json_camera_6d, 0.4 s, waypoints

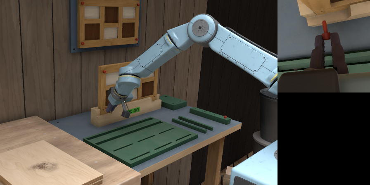R -122 69 1343, -45 65 61, 70 -16 69, 11. Base. Camera 511, 5 -96 -28
{"arm": {"position": [-0.122, 0.069, 1.343], "rotation": [-0.550, -0.742, 0.384, 0.704, -0.164, 0.691], "gripper": 0.011}, "base": [0.000, 0.000, 0.000]}

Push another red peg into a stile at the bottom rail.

{"arm": {"position": [-0.123, 0.069, 1.344], "rotation": [-0.550, -0.744, 0.380, 0.703, -0.167, 0.692], "gripper": 0.000}, "base": [0.000, 0.000, 0.000]}
